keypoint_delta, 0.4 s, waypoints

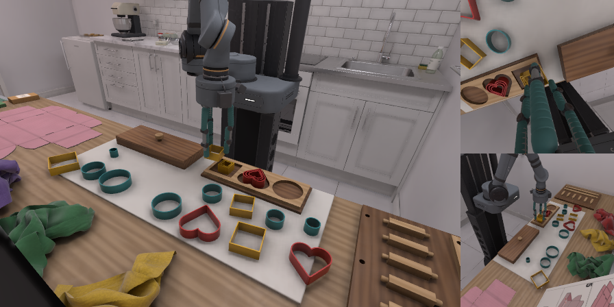R -30 347 627, 0 100 0, -99 0 11, 53. Camera 437, 2 50 86, 100 -4 0

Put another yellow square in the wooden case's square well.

R533516500498498493510500511
